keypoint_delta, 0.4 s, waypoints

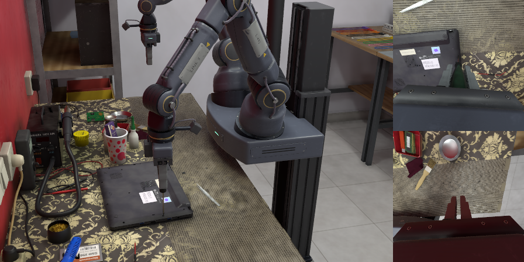R -186 514 1836, 0 100 0, -24 0 97, 8. L -83 617 1064, 0 100 0, 12 0 -99, 26. Base. Camera 747, 0 41 91, 100 -1 0

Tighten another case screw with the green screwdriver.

R499500500502499496500500505 L500505500495500525504500473 B500500500
